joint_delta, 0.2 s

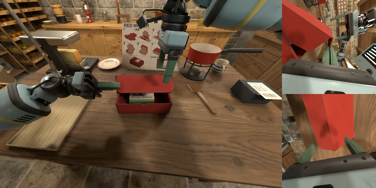R joints 146 21 -89 83 -62 101 -26, 510 -77 207, -12 6 -99, 99 2 -12, 98. L joints 90 55 -57 113 -29 40 -6, 476 85 168, 0 -100 0, -39 0 92, 2. Torso joints 308. Base. Head 0 46. Camera 225 0 389, 69 0 -72, 0 -100 0

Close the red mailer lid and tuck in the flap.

R483383484370529530493500 L496500503499503501494498 B500500500 E500501
